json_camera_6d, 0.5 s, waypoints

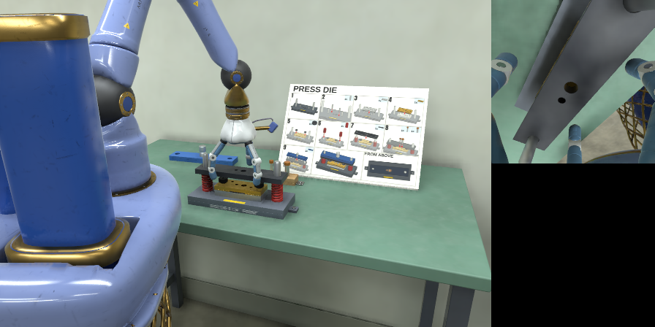R -14 22 1043, 3 92 38, -35 37 -86, 126, tips 0 -74 145, 58 38 146, -59 37 146. Base. Camera 469, -3 -94 -34
{"arm": {"position": [-0.014, 0.022, 1.043], "rotation": [0.936, 0.104, -0.337, -0.352, 0.366, -0.862], "gripper": 0.126, "thumb": [0.000, -0.074, 0.145], "index": [0.058, 0.038, 0.146], "middle": [-0.059, 0.037, 0.146]}, "base": [0.000, 0.000, 0.000]}

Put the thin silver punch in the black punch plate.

{"arm": {"position": [-0.015, 0.021, 1.042], "rotation": [0.935, 0.104, -0.338, -0.352, 0.366, -0.862], "gripper": 0.112, "thumb": [0.000, -0.065, 0.147], "index": [0.053, 0.031, 0.146], "middle": [-0.054, 0.031, 0.147]}, "base": [0.000, 0.000, 0.000]}
